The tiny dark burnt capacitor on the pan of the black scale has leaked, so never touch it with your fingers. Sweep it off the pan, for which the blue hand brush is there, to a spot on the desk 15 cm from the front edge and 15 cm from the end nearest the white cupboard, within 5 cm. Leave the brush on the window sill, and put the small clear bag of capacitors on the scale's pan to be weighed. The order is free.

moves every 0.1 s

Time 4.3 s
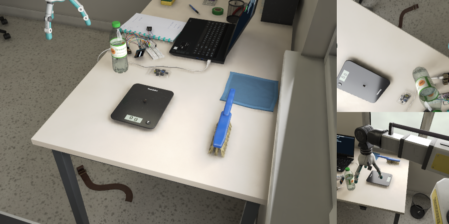C542 R418628504500600500531500595142t500418647i571541647m429541647e403566484

hold
R500502500
R500506500e500506500
R500513500e500513500
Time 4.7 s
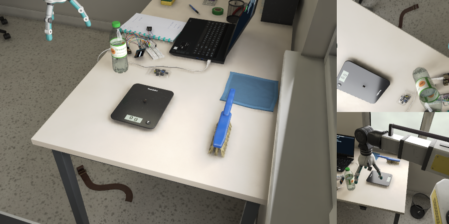C542 R418630504500600500531500595142t500418647i571541647m429541647e403567484

R500519500e500519500
R500525500e500522500
R500529500e500523500
R500529500e500523500
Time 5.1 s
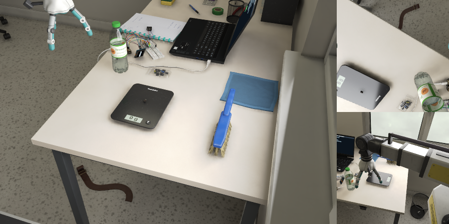C542 R418639504500600500531500595142t500418647i571541647m429541647e403576484

R500530500e500523500
R500530500e500523500
R500530500e500523500
R500530499e500523500
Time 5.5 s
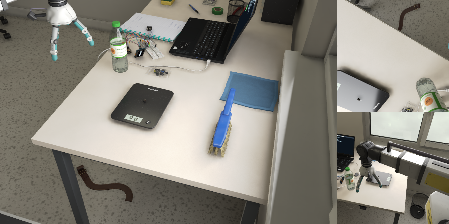C542 R418649505500600500531500595142t500418647i571541647m429541647e403586484

R500529499e500523500
R500529500e500523500
R500530500e500523500
R500529500e500523500
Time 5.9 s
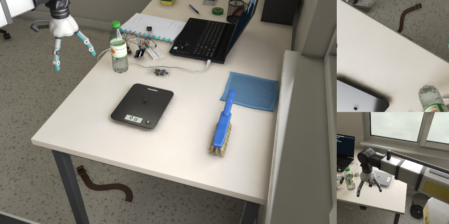C542 R418659504500600500531500595142t500418647i571541647m429541647e403596484

R500529500e500523500
R500527500e500523500
R500522500e500522500
R500515500e500515500
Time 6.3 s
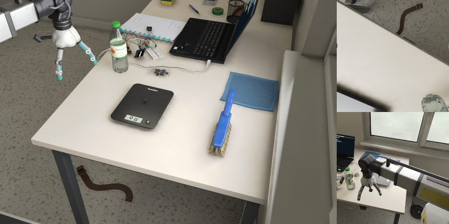C542 R418668504500600500531500595142t500418647i571541647m429541647e403606484

hold
hold
hold
hold
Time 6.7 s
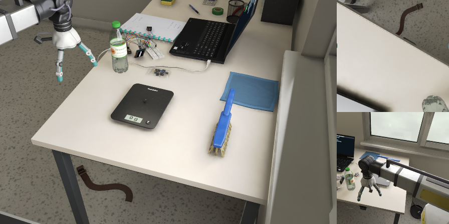C542 R418669504500600500531500595142t500418647i571541647m429541647e403607484

R514500497500504500500t500501500
R529500493501509500500t500504500i497498500m503498500
R545500490501514500500t500507500i494496500m506496500
R553500488501517499500t500509500i491495500m509495500
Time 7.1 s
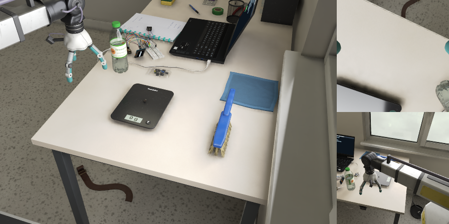C542 R431669501500600501545499589136t500424647i566538647m434538647e412607482

R559500487500519499500t500510500i491495500m509495500
R560500486501520499500t500509500i491495500m509495500
R561500487501520499500t500507500i491495500m509495500
R561499486501520499500t500505500i491495500m509495500
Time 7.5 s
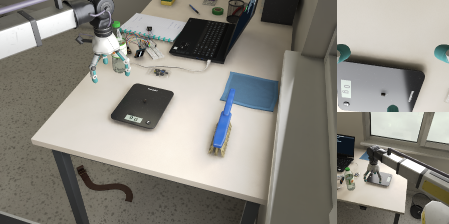C542 R456669496501600502568498573111t500435647i555531647m445531647e433607478

R561500487500520499500t500505500i492495500m508495500
R561500486500520499500t500506500i497498500m503498500
R561500487500519498500t500507500i497498500m503498500
R561499486501519498500t500503500i491495499m509495499
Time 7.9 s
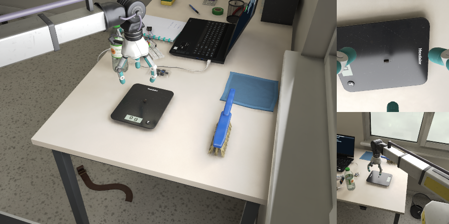C542 R482669490503600502586496551097t500442647i549528647m451528647e456608475

R561499487501520498500t500497500i500500499m500500499
R561500487500520499500t500499500i501501500m499501500
R561500487500520499500t500501499i502501500m498501500
R561500486500520498500t500504499i501501500m499501500
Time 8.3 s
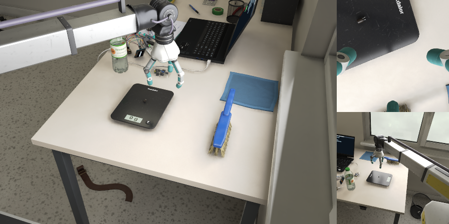C542 R507669484505600502597495524095t500442647i548527647m453527647e479608472

R561499486500520498500t500503500
R561499487500519498500
R561499487500519499500
R561499486500519499500
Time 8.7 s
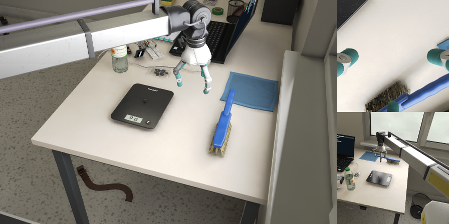C542 R533669478507600500600493496095t500444647i548528646m452528646e502607468

R559500487500519499500
R556500488500518498500
R548500490499516498500
R538499492499512499500
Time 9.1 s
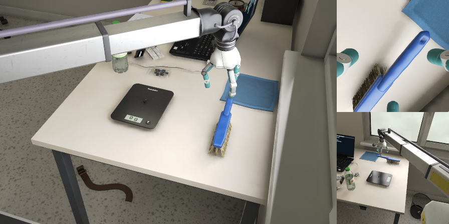C542 R555669473508600497596491472095t500444647i548528646m452528646e524608466

R521499496500507499500
R507499498
hold
hold
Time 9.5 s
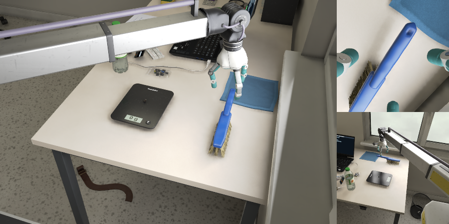C542 R558669472509600497594491468095t500444647i548528646m452528646e529607465

R500501500
R499505500e500505501
R500513500e501513501
R500521500e501520500
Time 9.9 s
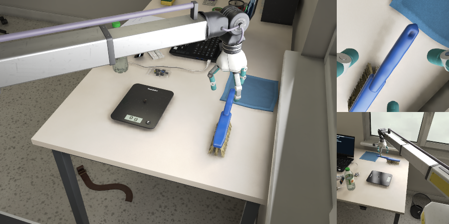C542 R558672472509600497594491469095t500444647i548528646m452528646e529610465

R500527500e502523500
R500527500e501524500
R500525500e501523500
R500519500e500519500
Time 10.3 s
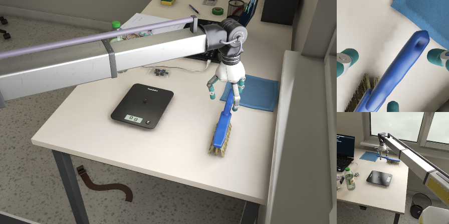C542 R558682472509600497594491469095t500444647i548528646m452528646e529620465

hold
hold
hold
hold
Rt500501500i499499500m501499500
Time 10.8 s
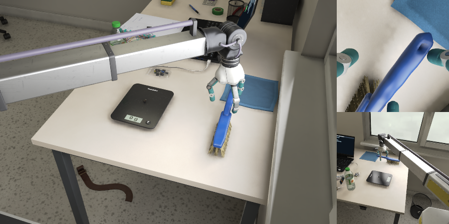C542 R558683472509600497594491469095t500444647i548528646m452528646e529622465

Rt500521500i486492500m514492500
Rt500512504
Rt500520500i487493500m513493500
Rt500520498i491495500m509495500
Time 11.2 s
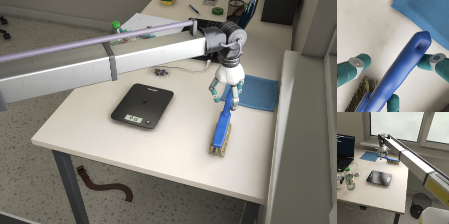C542 R558683472509600497594491469061t500464649i534520647m466520647e529622465

Rt500523495m506496500
Rt500520496
Rt500518495
Rt500516495i499499500
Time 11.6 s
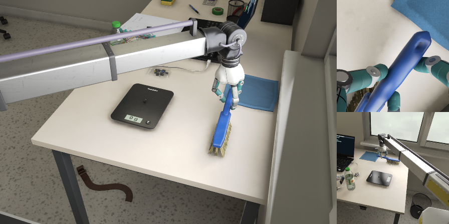C542 R558683472509600497594491469041t500486645i530520647m470520647e529622465

Rt500515496i499497500m502496500
Rt500515496i498493499m502492499
Rt500515495i498488498m503488498
Rt500517493i497483497m504484497
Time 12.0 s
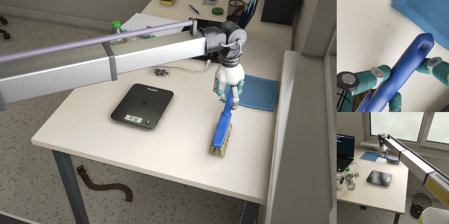C542 R558683472509600497594491469040t500489647i530522647m470521647e529622465

Ri495482496m506482495
R500496500i493481495m507481495e501496500
R500490500e501490500
R500486500e501486500
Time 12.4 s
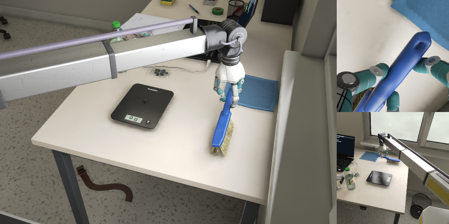C542 R558681472509600498594491468039t500486649i529518646m470517647e529620465

R500489499e501489500
R500495499
hold
R500500500499500501500
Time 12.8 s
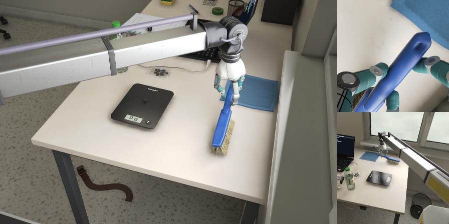C542 R558679472509600498594491468039t500485649i529518646m471517647e529618465

hold
hold
R493499498496503502500
R486499496492507503500
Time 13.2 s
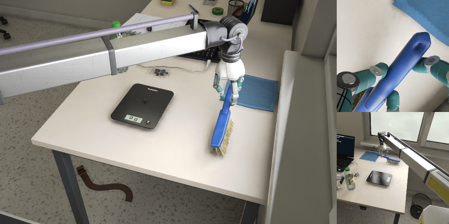C542 R556679471506600494594492466039t500485649i529517646m471517647e529618466

R480498496489512505500
R477497497489516507500
R475497503492523509500
R473497509495530508500
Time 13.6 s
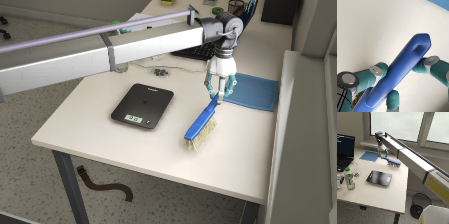C542 R546678471493598483582496443038t500485649i528517645m471516647e527618472

R473498517499536507500
R471498522502540506500
R470499523504543504500
R468499521505544503500
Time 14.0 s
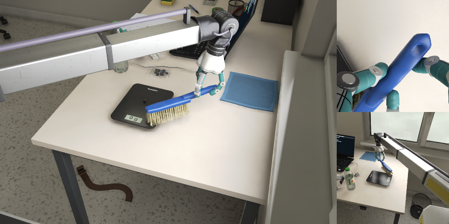C542 R534678480480598495538503407038t500485649i528517645m472516647e524618474

R466498517506544502500
R464498514506543501500
R462499513505539499500
R462500512504533497500
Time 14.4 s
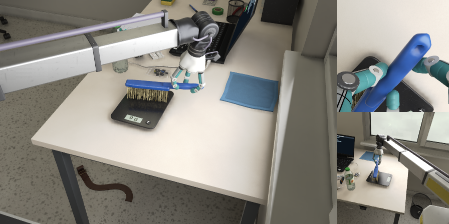C542 R519678487484598514481511402038t500485649i528517645m472517646e509617469

R467501508502523493500
R473502502500513490500
R480502494498506490500
R486501485498502491500
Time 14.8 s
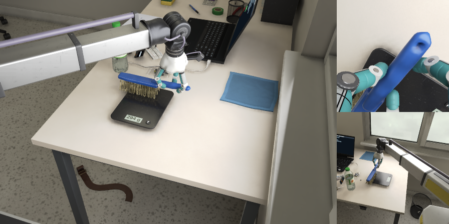C542 R509678487499599515465514407038t500485650i529517646m472515646e488617467

R489501475498500494500
R488501466498499496500
R486500459
R485500456
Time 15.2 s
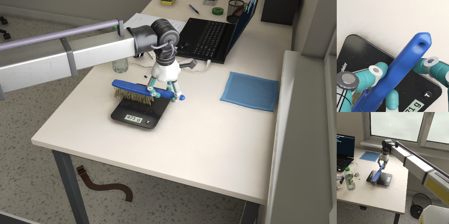C542 R504678473504599514466515407037t500485650i528518646m472515645e479617456

R484500456
R484500455
R484500455
R484500456
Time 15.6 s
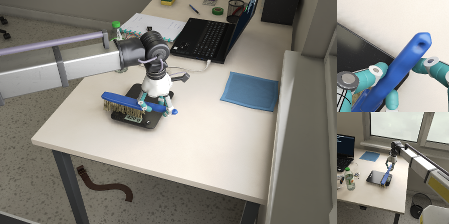C542 R497678454504599514466515407037t500485650i528518646m472515645e471617440

R485500458
R485500461500499501500
R486500472500496504500
R488500484500493507500
